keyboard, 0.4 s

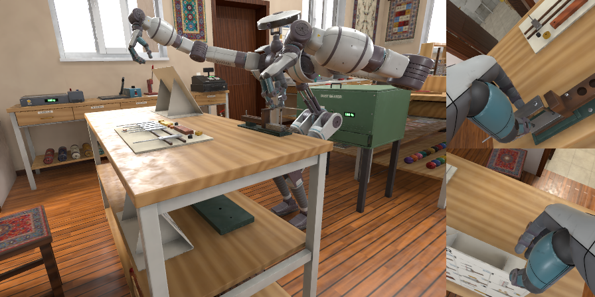R -462 -115 1609, 55 84 4, -73 50 -46, 30, tips 21 33 153, 30 83 154, 6 83 154. L 182 107 879, 10 98 -15, 85 -1 53, 8, tips 22 -38 153, 24 -77 155, 9 -56 79. Camera 1034, -1 29 96, 100 4 0

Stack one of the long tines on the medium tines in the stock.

R> x1 L> f10 x8
